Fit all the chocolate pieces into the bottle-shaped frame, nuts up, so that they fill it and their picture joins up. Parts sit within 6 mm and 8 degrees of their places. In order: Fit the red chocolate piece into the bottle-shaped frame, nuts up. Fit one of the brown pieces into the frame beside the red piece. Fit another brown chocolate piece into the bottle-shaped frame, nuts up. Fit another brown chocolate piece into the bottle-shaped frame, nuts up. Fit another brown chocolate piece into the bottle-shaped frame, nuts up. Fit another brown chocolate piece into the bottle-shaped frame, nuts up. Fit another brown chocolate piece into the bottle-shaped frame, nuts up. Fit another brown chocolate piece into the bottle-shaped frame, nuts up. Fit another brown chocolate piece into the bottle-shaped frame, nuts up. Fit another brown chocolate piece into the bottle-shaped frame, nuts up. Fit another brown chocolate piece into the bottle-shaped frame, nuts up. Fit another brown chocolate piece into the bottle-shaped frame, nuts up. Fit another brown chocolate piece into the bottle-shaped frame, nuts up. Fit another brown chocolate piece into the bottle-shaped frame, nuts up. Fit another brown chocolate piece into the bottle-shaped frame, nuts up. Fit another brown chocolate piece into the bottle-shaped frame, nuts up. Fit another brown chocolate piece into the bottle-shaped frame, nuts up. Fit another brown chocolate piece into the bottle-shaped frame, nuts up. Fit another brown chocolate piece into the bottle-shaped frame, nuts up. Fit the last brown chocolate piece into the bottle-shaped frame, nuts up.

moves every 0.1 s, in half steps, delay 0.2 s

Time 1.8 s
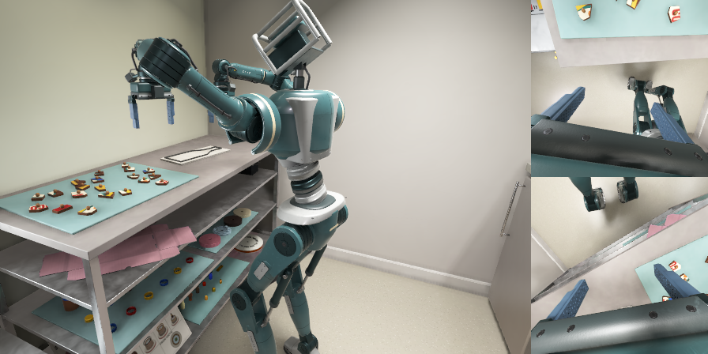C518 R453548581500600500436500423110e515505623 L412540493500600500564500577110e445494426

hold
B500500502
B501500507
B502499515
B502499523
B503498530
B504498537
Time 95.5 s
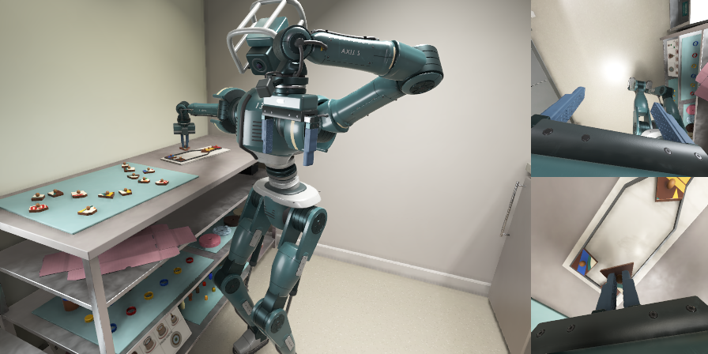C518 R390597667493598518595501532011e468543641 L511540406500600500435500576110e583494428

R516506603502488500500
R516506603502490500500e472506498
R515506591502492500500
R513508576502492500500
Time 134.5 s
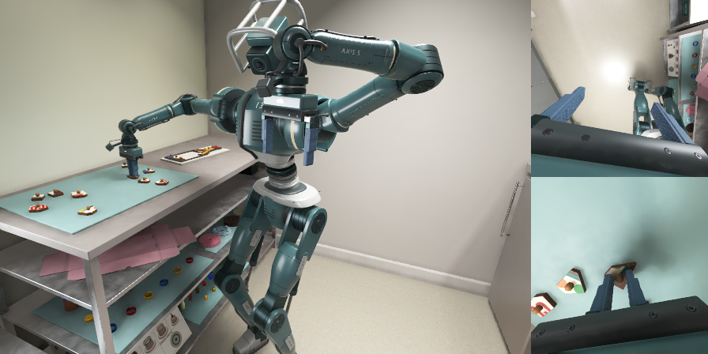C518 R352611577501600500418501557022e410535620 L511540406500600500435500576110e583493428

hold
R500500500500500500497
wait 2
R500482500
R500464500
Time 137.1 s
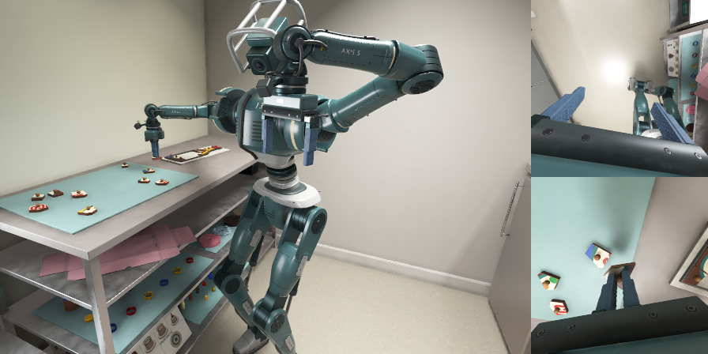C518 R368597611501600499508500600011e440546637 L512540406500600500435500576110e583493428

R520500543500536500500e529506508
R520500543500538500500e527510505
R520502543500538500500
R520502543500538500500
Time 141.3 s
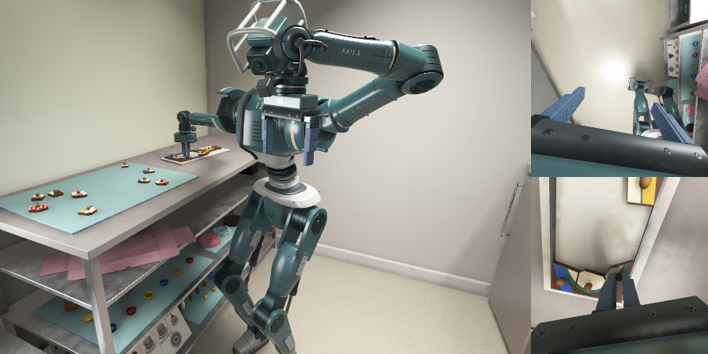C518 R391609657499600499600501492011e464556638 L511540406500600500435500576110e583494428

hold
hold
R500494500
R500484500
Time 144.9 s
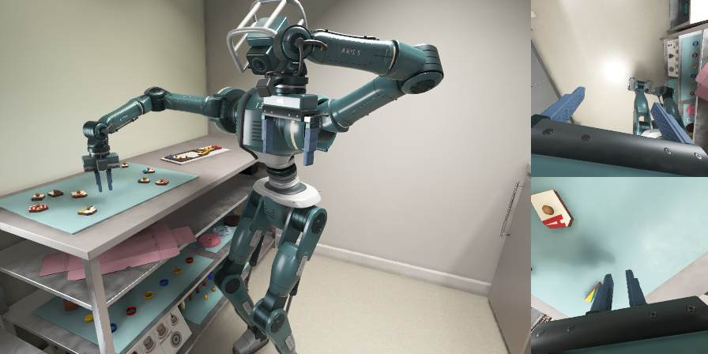C518 R355602502501600500582500558022e386526568 L511540406500600500435500576110e583493428

R485508434498492500500
R490510459500494500500
R496510481
R500506492
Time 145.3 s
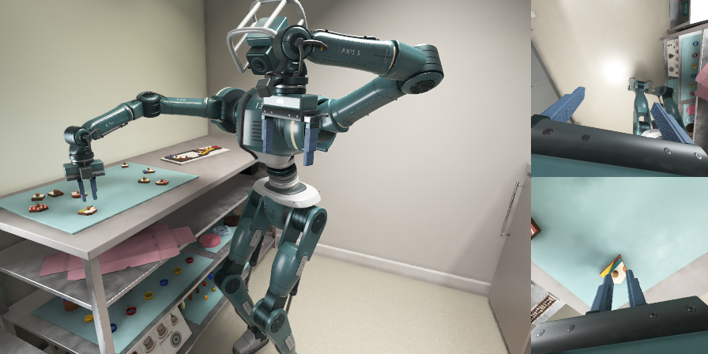C518 R352604488501600500578499563022e386530551 L511540406500600500435500576110e583493428

R498500498
hold
hold
hold
R500512502
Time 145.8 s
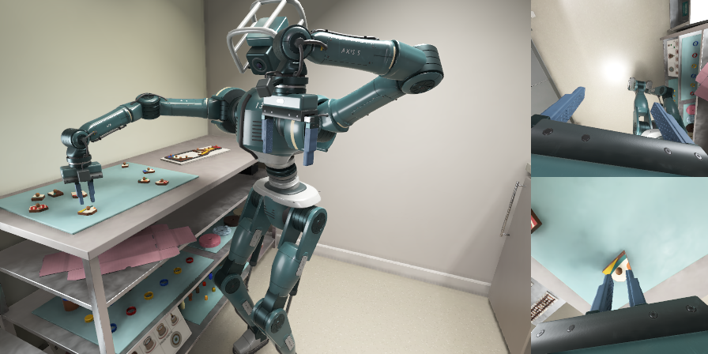C518 R351605487501600500577500563022e387530550 L511540406500600500435500576110e583493428

R500522502
R500530502
R500528500
R500518500
R498508500
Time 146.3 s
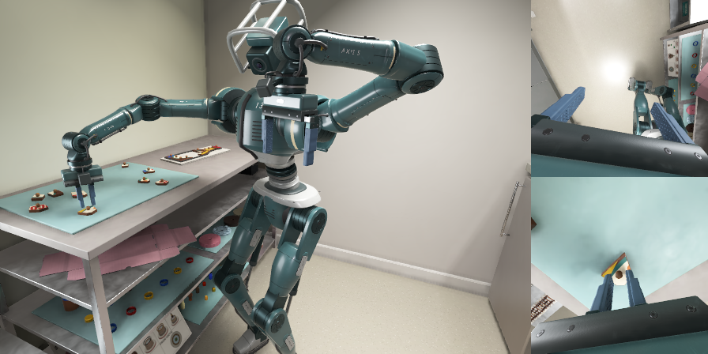C518 R351610487501600500577499563022e387533549 L511540406500600500435500576110e583493428

R498504500
hold
hold
R500498500498500502488
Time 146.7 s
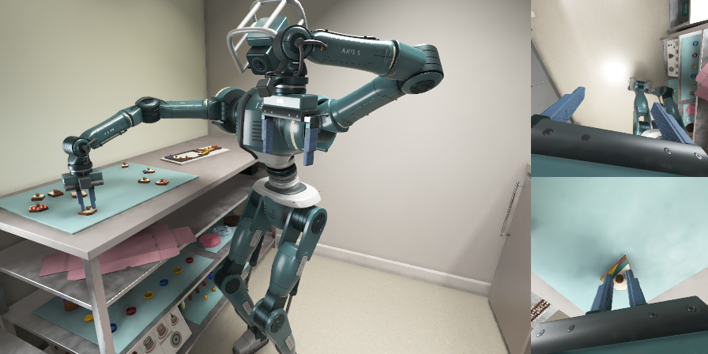C518 R351611487501600500577500563022e387534549 L511540406500600500435500576110e583493428

hold
R500500500500500500500
hold
hold
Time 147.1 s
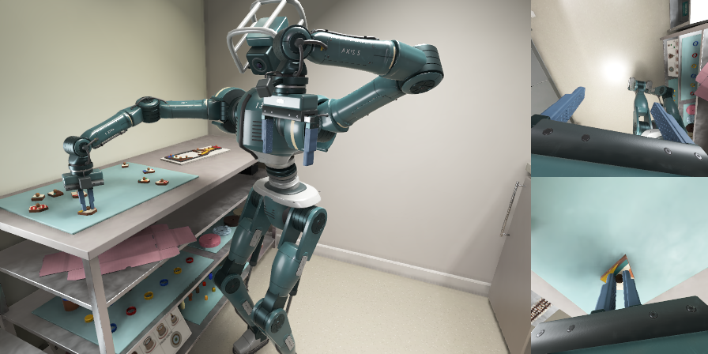C518 R351611487500600499577501563012e387534550 L511540406500600500435500576110e583493428

hold
R500482502
R502464502
R501450506500498500500
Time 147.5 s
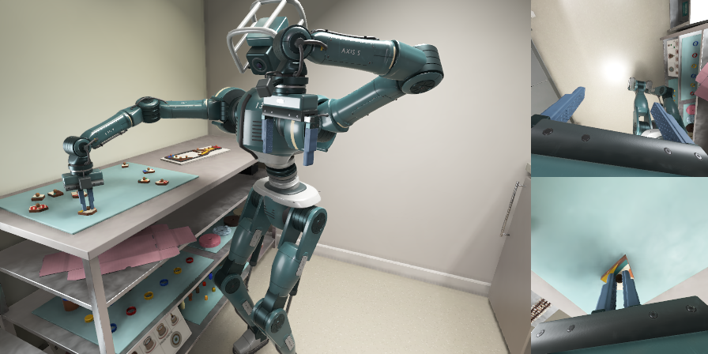C518 R351611487501600499577500563011e387533550 L511540406500600500435500576110e583494428

R503448515500492500500
R508460534500484500500
R514478554500476500500
R518490573500468500500
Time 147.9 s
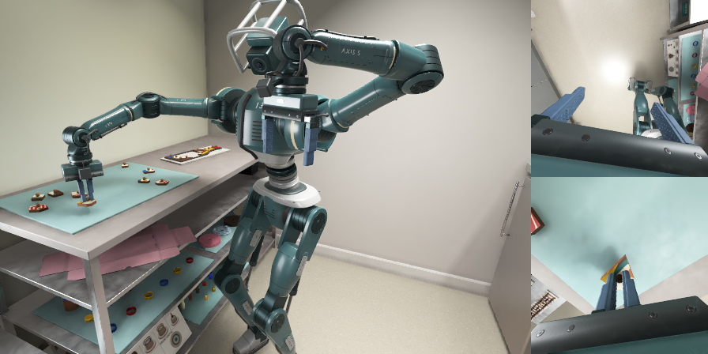C518 R352601489500600499575500567011e386528556 L511540406500600500435500576110e583493428

R520494584500464498500
R521496590500462498500e507486589
R521496590502460500500e513492590
R521496588502460500500e517502589
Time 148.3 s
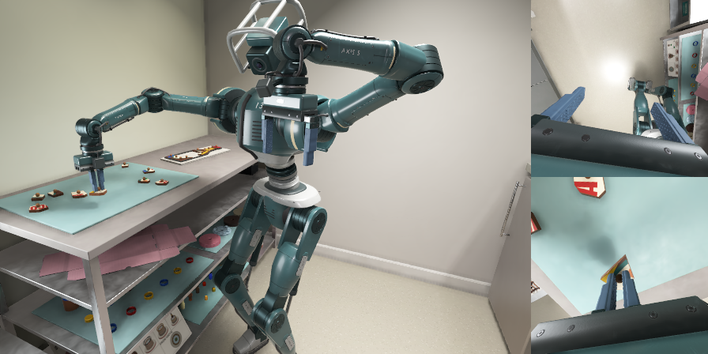C518 R356599505501600499557500582011e387525574 L511540406500600500435500576110e583494428

R523496588500460500500e523506590
R523496590500462498500
R521498590502462498500
R521498590502460500500
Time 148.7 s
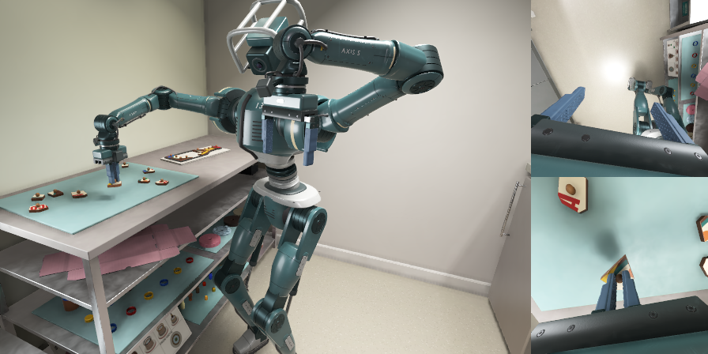C518 R361598524500600499530501595011e392526594 L511540406500600500435500576110e583494428

R521498588500460500500
R521496588500462500500
R521498590500462498500
R523498590502460498500
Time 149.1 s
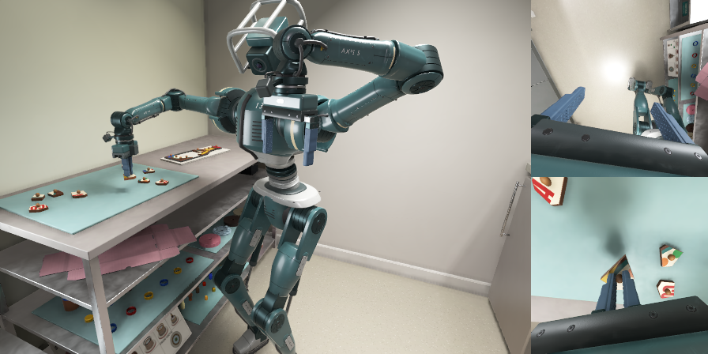C518 R366597543500600499501501600011e402531611 L511540406500600500435500576110e583494428

R523498588502460500500
R523498588500460500500
R521500590500460500500e570538550
R521500590500460498500e571538545
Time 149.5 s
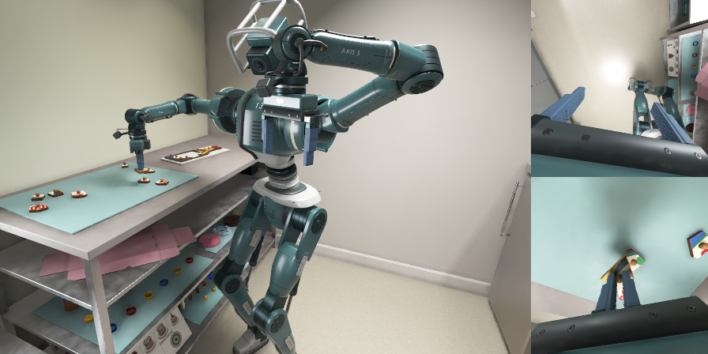C518 R371597562500600500472500596011e416538625 L511540406500600500435500576110e583494428

R523500588500460498500e575534541
R523500588502460500500e575526535
R521500590502460500500e575524531
R521502590500460500500
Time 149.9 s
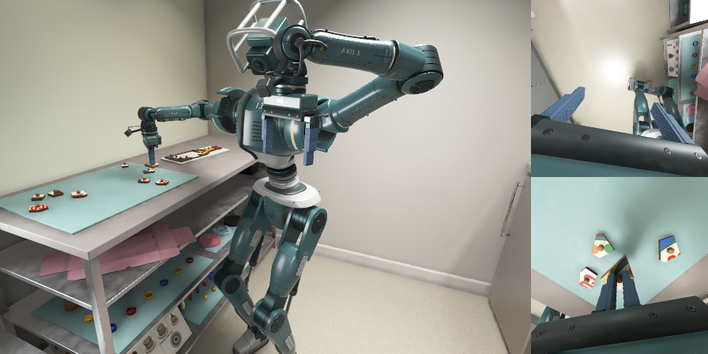C518 R376597581500600500446501584011e432545634 L511540406500600500435500576110e583493428

R521502590500460500500
R523500590500460500500e564508515
R523502588502460498500e561508512
R521502588502460500500e557504509
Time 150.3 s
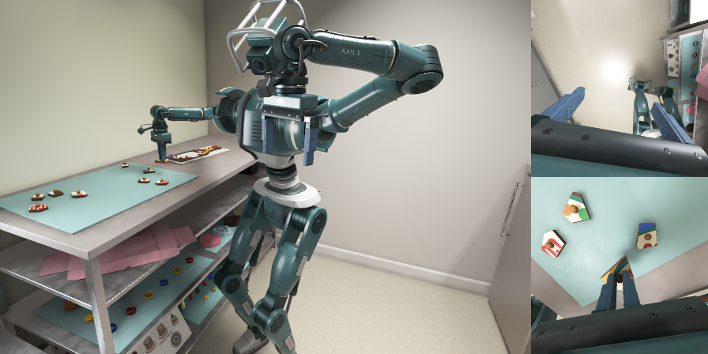C518 R381597600500600500424500565011e448548639 L511540406500600500435500576110e583494428

R521502590500460500500e552502506
R521502590500460500500e548496505
R519504589500460500500e542494504
R519504589500460500500e532492502
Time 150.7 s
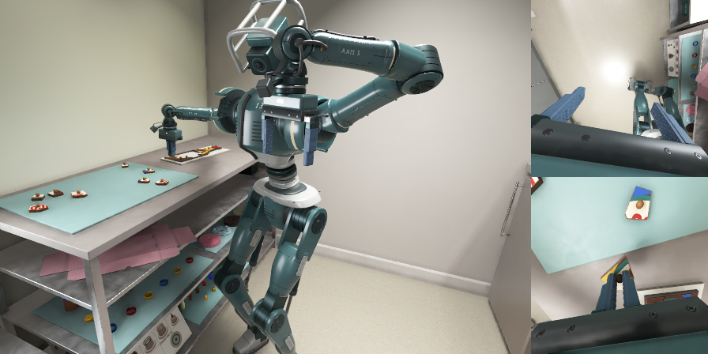C518 R386597619500600500408500540011e460549640 L511540406500600500435500576110e583494428

R517502589500460500500e528494502
R517502591502460500500e518490502
R515504591502460500500e514492501
R517504591500460500500e512494500
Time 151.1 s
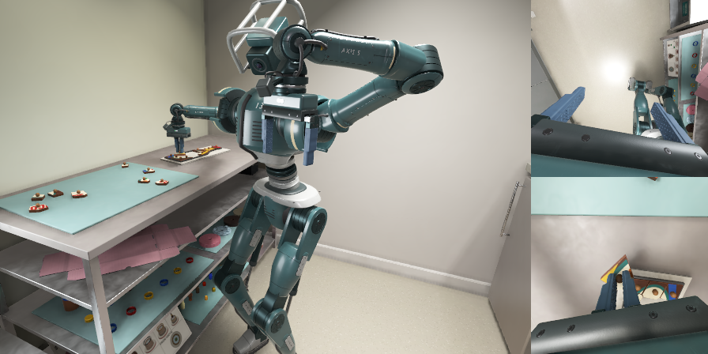C518 R390598638500600499401500512011e466547640 L511540406500600500435500576110e583494428

R521504590500458500500e508492502
R526504587500458500500e508490502
R528504583502460500500e508488502
R528504575502466500500e504494501
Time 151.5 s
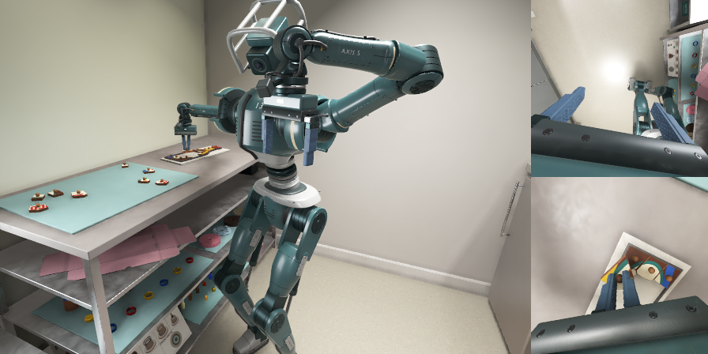C518 R395599657500600499402500482011e468545640 L511540406500600500435500576110e583494428

R524504564500472498500e502496498
R516508542500480500500
R507514524502488500500
R504526511502494500500
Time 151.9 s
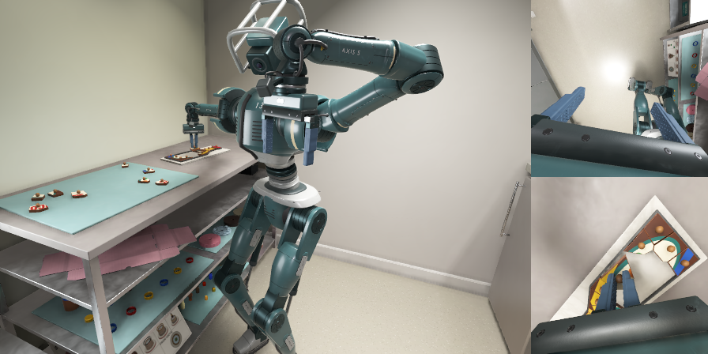C518 R400600672500600499408500460011e468544640 L511540406500600500435500576110e583494428

R501534504
R500526500
R500512500
hold
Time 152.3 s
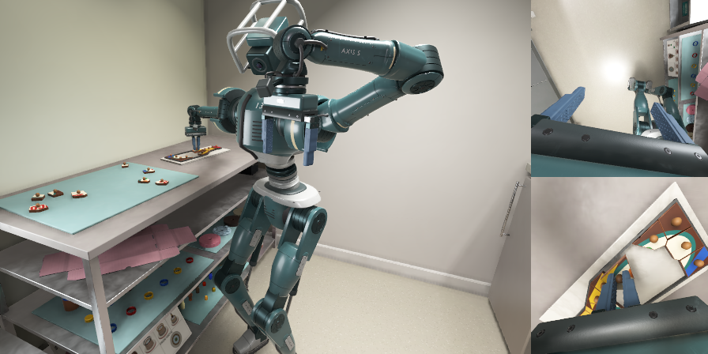C518 R401606675500600500410500456011e468546640 L511540406500600500435500576110e583494428

hold
hold
R498502498
R498504498
R498508498
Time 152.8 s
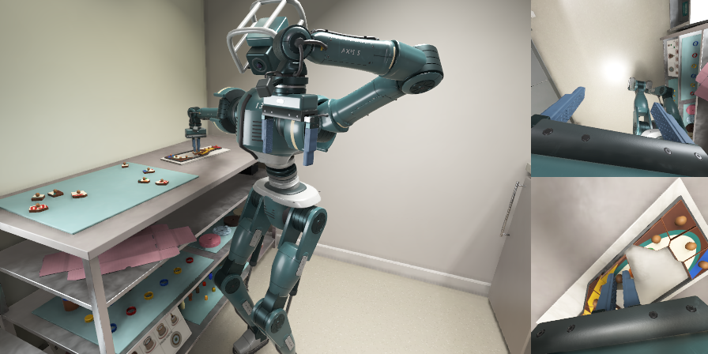C518 R401606674500600500410500456011e468546640 L511540406500600500435500576110e583494428

R498510500
R500510500
R500510500
R502510500
